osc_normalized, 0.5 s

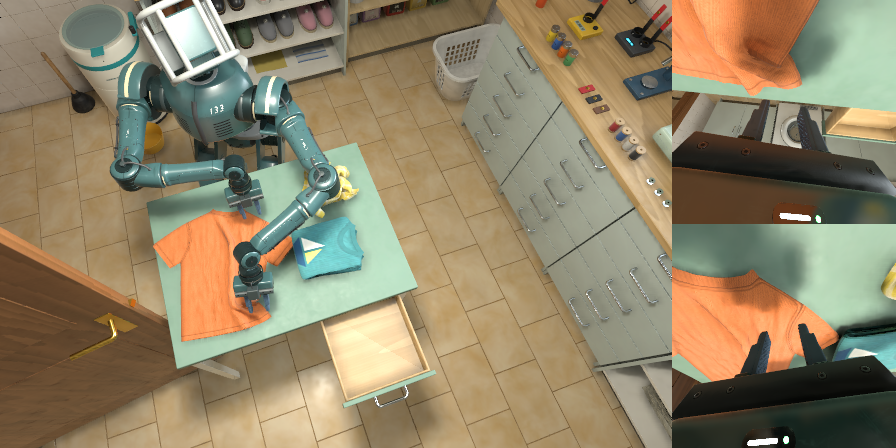R 332 168 883, 24 12 -96, -45 89 0, 40. L 638 259 879, 49 13 -87, -27 96 -1, 40. Base. Camera 897 529 2184, -40 -5 -92, -14 99 0

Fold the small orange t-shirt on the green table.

[0.085, 0.119, -0.177, 0.000, 0.000, 0.000, 0.27, 0.063, 0.013, -0.175, 0.000, 0.000, 0.000, 0.28, 0.000, 0.000, 0.000]
